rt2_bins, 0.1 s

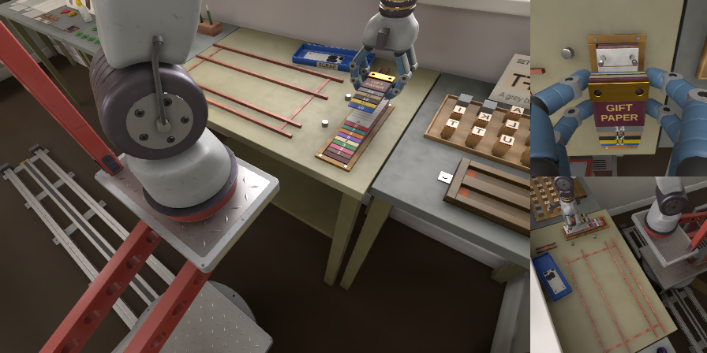R 720 -174 865, 1 -1 -100, 0 -100 1, 52, tips 19 -34 147, 18 34 147, -18 34 146, -18 -34 146. Base. Camera 174 -321 1225, 43 44 -78, 60 -79 -11

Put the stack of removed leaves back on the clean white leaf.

0 129 128 128 128 128 128 180 128 128 128 128 128 128 128 128 128 128 128 128 128 128 128
